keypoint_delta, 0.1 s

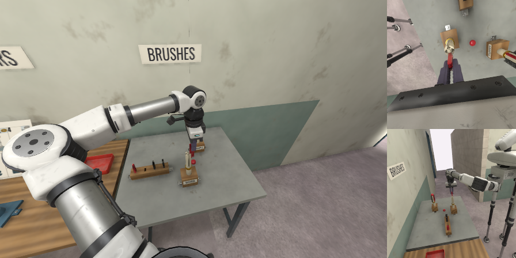R -1 389 406, -1 100 0, -22 0 98, 8. Base. Camera 629, 0 59 81, 100 0 0

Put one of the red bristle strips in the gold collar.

R499531500500501505502501497
